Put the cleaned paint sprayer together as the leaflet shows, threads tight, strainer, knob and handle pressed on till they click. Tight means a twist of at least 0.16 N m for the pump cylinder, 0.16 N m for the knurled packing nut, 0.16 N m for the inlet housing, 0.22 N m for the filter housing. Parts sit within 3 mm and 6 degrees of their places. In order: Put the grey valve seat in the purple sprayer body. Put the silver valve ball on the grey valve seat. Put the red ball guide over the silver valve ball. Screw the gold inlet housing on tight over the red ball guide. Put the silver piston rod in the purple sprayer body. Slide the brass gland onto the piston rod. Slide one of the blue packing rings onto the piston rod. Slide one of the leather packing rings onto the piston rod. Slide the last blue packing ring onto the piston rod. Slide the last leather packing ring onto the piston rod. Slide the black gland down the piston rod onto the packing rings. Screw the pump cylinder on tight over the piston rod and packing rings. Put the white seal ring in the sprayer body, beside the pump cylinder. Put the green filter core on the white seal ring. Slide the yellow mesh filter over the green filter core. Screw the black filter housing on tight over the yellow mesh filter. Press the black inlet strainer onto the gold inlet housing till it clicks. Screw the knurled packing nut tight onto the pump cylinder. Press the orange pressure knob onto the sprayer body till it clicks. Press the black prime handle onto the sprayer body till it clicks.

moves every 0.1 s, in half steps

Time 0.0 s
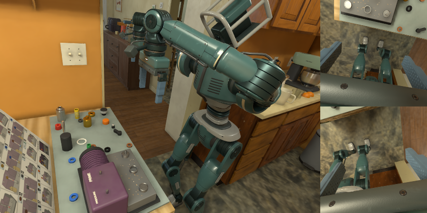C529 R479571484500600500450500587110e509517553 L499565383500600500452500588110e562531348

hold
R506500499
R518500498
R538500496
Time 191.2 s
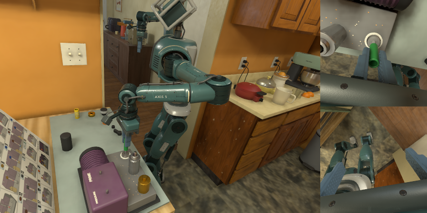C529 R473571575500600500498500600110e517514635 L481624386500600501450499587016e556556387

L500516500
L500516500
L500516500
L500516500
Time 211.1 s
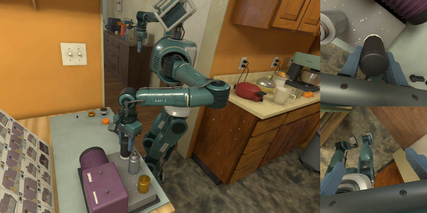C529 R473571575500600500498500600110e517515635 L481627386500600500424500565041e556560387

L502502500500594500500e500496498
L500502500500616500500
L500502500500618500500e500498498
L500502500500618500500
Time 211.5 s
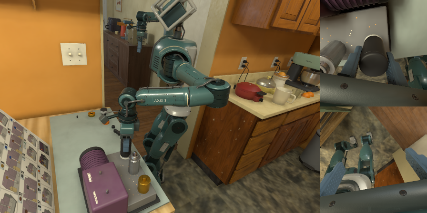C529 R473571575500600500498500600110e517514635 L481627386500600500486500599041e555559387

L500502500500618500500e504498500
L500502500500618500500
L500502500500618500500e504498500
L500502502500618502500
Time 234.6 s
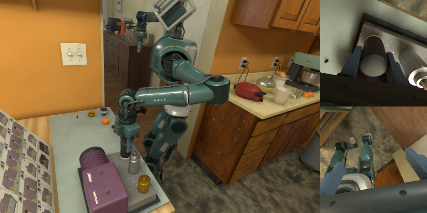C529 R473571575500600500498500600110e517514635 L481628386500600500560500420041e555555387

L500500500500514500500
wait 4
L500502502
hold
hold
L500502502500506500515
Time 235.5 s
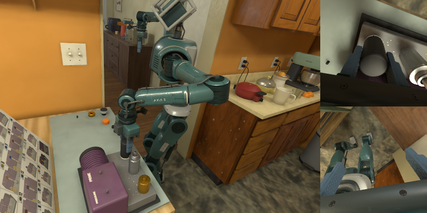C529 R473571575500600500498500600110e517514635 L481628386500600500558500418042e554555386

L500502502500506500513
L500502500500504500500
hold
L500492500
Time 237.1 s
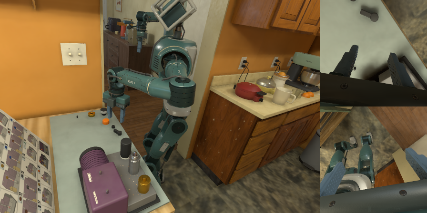C529 R473571575500600500498500600110e517514635 L462621426500600500594500465055e522559380

L454526597502456500500e381516514
L456526597500456500500
L454524595500456502500
L456526597500456500500
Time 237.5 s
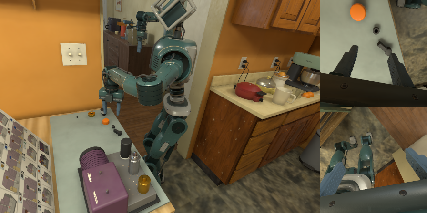C529 R473571575500600500498500600110e517514635 L453627446500600500600500496055e496563385

L456524597500456500500
L456524597500456500500
L456526595502456502500e411522572
L459524589502460502500
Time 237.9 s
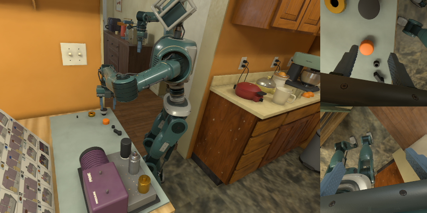C529 R473571575500600500498500600110e517514635 L443632467501600500596499528055e474569399

L464520576500466502500
L472514557500474500500
L482510538502482500500
L492506519502490500500
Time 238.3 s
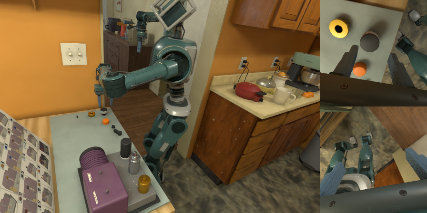C529 R473571575500600500498500600110e517514635 L437636479501600500588499547055e464572409

L497502506
hold
hold
L496508496
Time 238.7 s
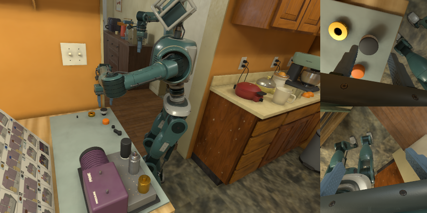C529 R473571575500600500498500600110e517514635 L436636480501600501588499548055e464573410

L489518495
L489534495
L491544495
L496544498
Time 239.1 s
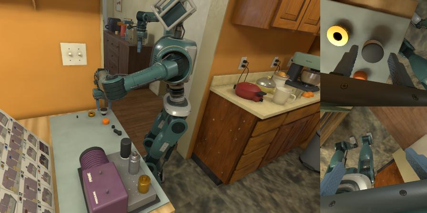C529 R473571575500600500498500600110e517514635 L434643479501600501588499548055e464576411

L498534500
L500522500
L500514500
hold
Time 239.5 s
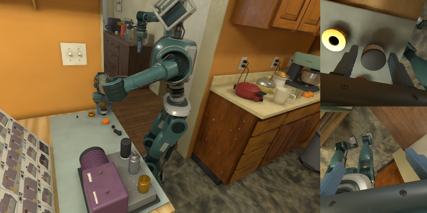C529 R473571575500600500498500600110e517514635 L434648479501600501588499548055e464578411

hold
L500500500
L500500500500500502475
hold
hold
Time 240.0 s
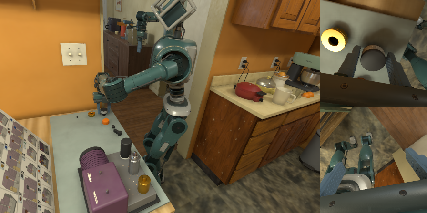C529 R473571575500600500498500600110e517514635 L434648479500600501588500548042e465578411

hold
hold
hold
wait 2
L500486500
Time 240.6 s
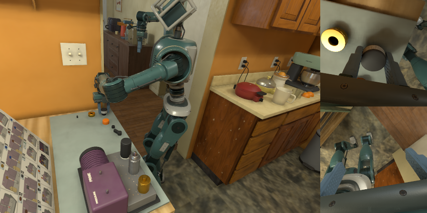C529 R473571575500600500498500600110e517514635 L434648479500600501588500548038e465578411

L500466498
L505440487500496500500e503468486
L511424475500492498500e511458473
L527432447500482498500e535462450
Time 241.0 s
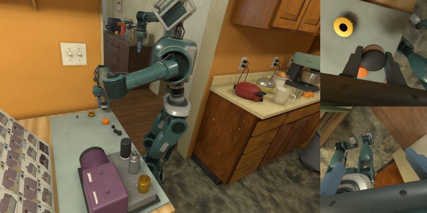C529 R473571575500600500498500600110e517514635 L436635476500600501586500552038e466572408

L540452421500472500500e561470431
L547468407500466500500
L548472405500466498500
L548474405498468498500
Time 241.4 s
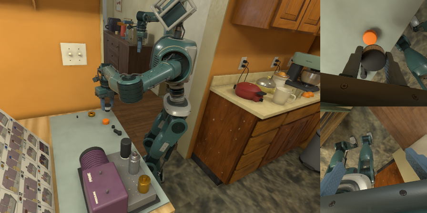C529 R473571575500600500498500600110e517514635 L446628456500600501571499571038e482567393

L548474405498468500500
L548474405500466500500
L548476405500466498500
L548474405500468498500
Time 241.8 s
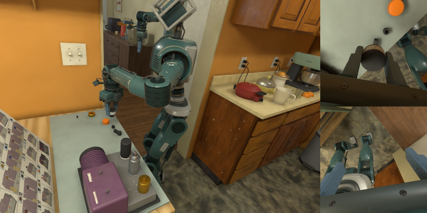C529 R473571575500600500498500600110e517514635 L456622436500600501552499586038e505562382

L547474407500468498500
L547474407500468500500
L548474405498468500500
L548474405498468498500e605486507
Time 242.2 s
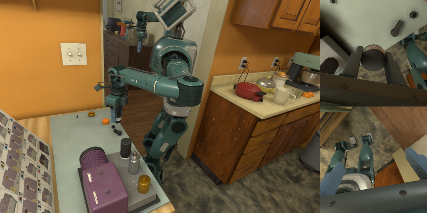C529 R473571575500600500498500600110e517514635 L467617416499600501530500595038e531557380

L547474407500466498500e596494514
L546476405500466500500e589494521
L548476405498468500500e579498522
L548476405498468498500e567496523
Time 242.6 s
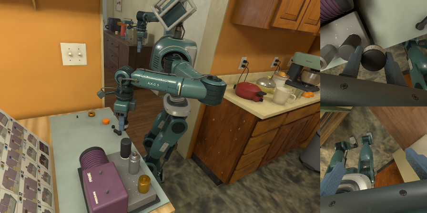C529 R473571575500600500498500600110e517514635 L477611396499600500506500600038e550556385

L548480405500466500500e559494524
L548484405500468498500e548498521
L548484403500468500500
L548490403498466500500
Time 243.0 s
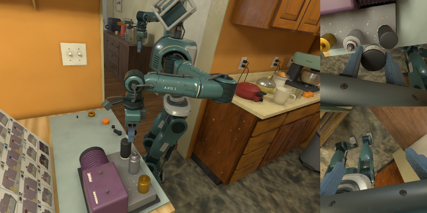C529 R473571575500600500498500600110e517514635 L487608376500600501482499598038e561555389

L548496405498464500500
L549510406498466498500e515500509
L547522409500468498500e506506503
L538530422500474500500
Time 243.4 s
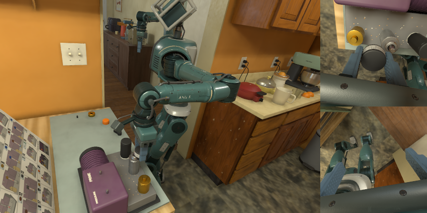C529 R473571575500600500498500600110e517514635 L498610356500600501458499591038e564555391

L530534439498480500500
L520528460498486500500
L511518475498492500500
hold
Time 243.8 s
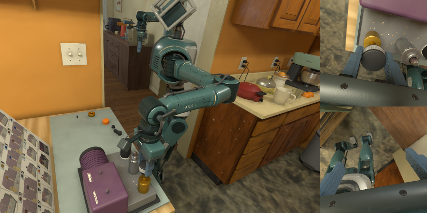C529 R473571575500600500498500600110e517514635 L502616349500600500451500587038e564555391

hold
L500500500
hold
L500502500
L500510502
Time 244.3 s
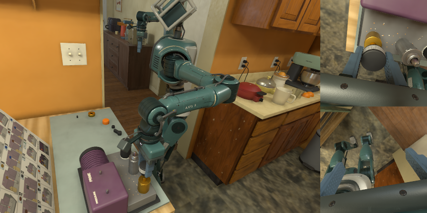C529 R473571575500600500498500600110e517514635 L501616348500600500451500587038e564555391

L502518502
L502520500
L502518500
L500516500
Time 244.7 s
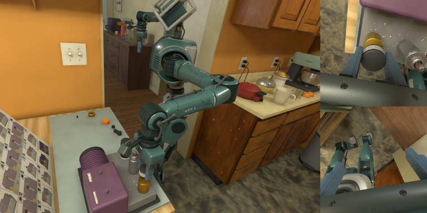C529 R473571575500600500498500600110e517514635 L502620349500600500451500587038e564556391

L500514500
L500514500
L500514500
L498514500
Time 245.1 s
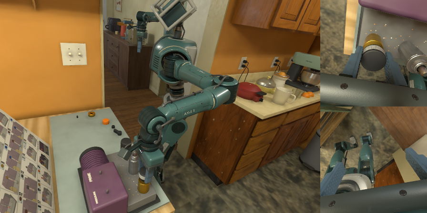C529 R473571575500600500498500600110e517514635 L502623349500600500451500587038e563556391

L498514500
L498512500
L498514500
hold
hold
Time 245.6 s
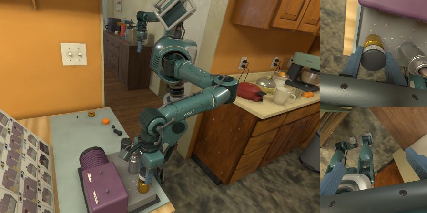C529 R473571575500600500498500600110e517514635 L502624349500600500451500587038e563556391

hold
L498510500
L498506500
L498502500
L498498500
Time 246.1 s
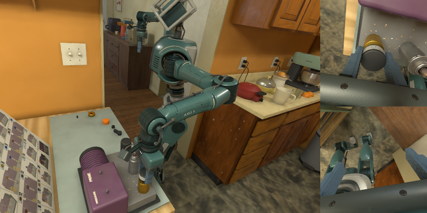C529 R473571575500600500498500600110e517514635 L502624349500600500451500587038e563556391

hold
hold
L498498500500500500514
hold
hold
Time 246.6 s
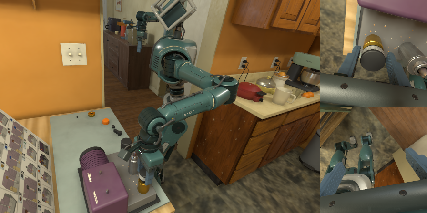C529 R473571575500600500498500600110e517514635 L502624349499600500451500587051e563556391

hold
L500498500
L500486500
L498470502
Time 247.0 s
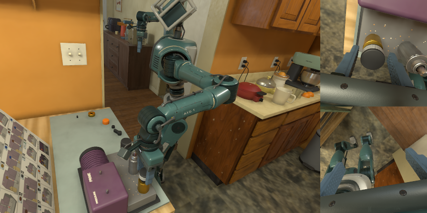C529 R473571575500600500498500600110e517514635 L502622349500600500451500587052e563556391

L490448517e502496502
L476438537500500500503e500498500
L460452560e494498497
L446476580e487496493
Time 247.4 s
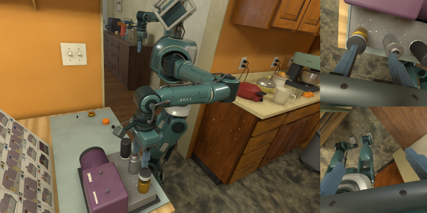C529 R473571575500600500498500600110e517514635 L496611358500600500451500587055e564555391

L441494591e477498488
L439500593502500500500e472504485
L439504591
L439508591
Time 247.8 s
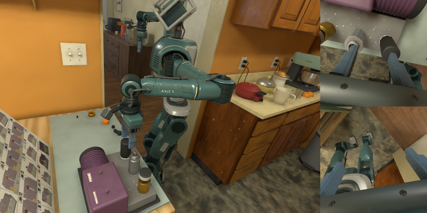C529 R473571575500600500498500600110e517513635 L484611375500600500451500587055e558555388

L441512591
L441514591
L439518591
L441522589
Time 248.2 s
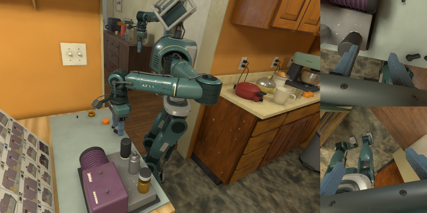C529 R473571575500600500498500600110e517514635 L470615397500600500451500587055e546555383

L441526589
L441528589
L443528588
L443528586
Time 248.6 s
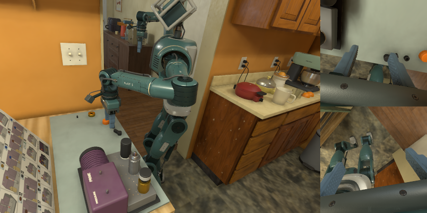C529 R473571575500600500498500600110e517514635 L459620413500600500451500587055e526558380

L443530586
L443530588
L441530589
L441530587e393520533
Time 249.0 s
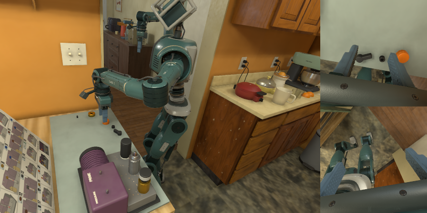C529 R473571575500600500498500600110e517514635 L445627433500600500451500587055e504563383

L443530586
L443530586
L443532588
L443530586
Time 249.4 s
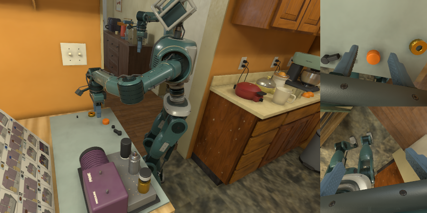C529 R473571575500600500498500600110e517514635 L432634452500600500451500587055e482568393

L443530586
L444528584e427518570
L450524576e439514567
L458520561e454512557
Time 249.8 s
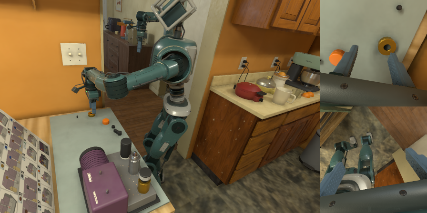C529 R473571575500600500498500600110e517514635 L422639467500600500451500587055e467572407

L472516543
L485510526
L493504511
L496500502500498500500
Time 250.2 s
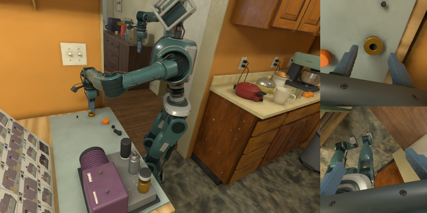C529 R473571575500600500498500600110e517514635 L418641473500600501450500587055e462574413

hold
hold
L500514500
L500528500
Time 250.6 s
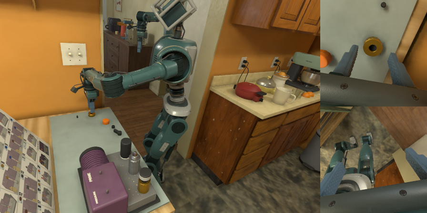C529 R473571575500600500498500600110e517514635 L418643473500600501450500586055e462574413

L502540500
L500540500
L500532500
L500520500
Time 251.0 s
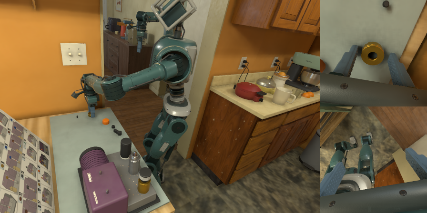C529 R473571575500600500498500600110e517514635 L418650473500600501450500587055e462578415

hold
hold
L500500500500500500474
hold
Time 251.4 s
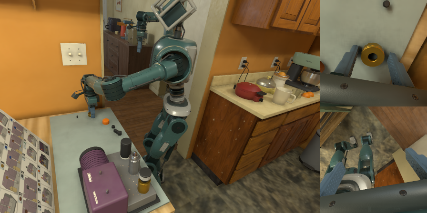C529 R473571575500600500498500600110e517514635 L418651473500600501450500587053e462578415

hold
hold
hold
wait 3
L500486500
